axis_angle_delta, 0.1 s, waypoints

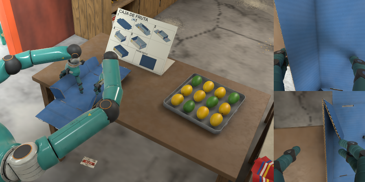R 645 -149 878, 0 11 -99, 0 99 11, 84, tips 0 -51 145, 12 50 147, -12 51 147. L 661 101 833, 2 21 -98, -10 -97 -22, 126, tips 0 76 145, 12 -74 147, -12 -74 147. Base. Camera -225 -820 1839, 66 38 -64, 53 -85 5

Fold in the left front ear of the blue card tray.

right position: -3.7 -3.3 0.2; rotation: 1.00 -0.01 -0.01 13.0; gripper: 8.4; thumb: 0.0 -0.1 0.0; index: 0.0 0.0 0.0; middle: 0.0 0.0 0.0
left position: 0.3 -0.4 -1.1; rotation: 0.61 0.03 -0.79 4.5; thumb: 0.0 0.4 -0.1
base: 0.0 0.0 0.0
